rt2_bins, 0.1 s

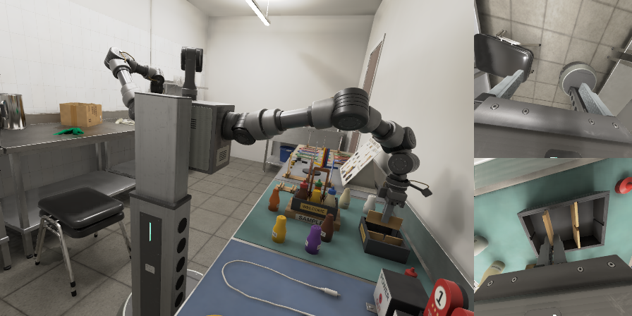R 91 -806 89, 0 3 -100, -100 -2 0, 4. L 416 478 236, 0 0 -100, 0 -100 0, 110. Base. Camera -811 -558 462, 90 33 -27, 37 -92 10

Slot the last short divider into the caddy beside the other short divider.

0 128 128 127 128 128 128 254 128 128 128 128 128 128 0 128 128 128
